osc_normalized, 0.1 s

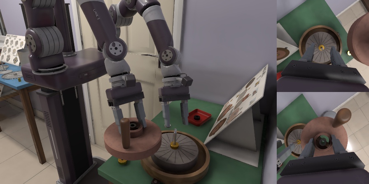R 468 -249 198, 35 -18 -92, -48 -88 -1, 56. L 552 -104 156, 27 -32 -91, -77 -63 -1, 52. Base. Camera 717 -644 515, -46 79 -41, 87 49 -1

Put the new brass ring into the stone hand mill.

[0.002, 0.009, -0.001, 0.000, 0.000, 0.000, 0.02, -0.051, 0.098, -0.004, 0.000, -0.001, 0.041, -0.15, 0.000, 0.000, 0.000]
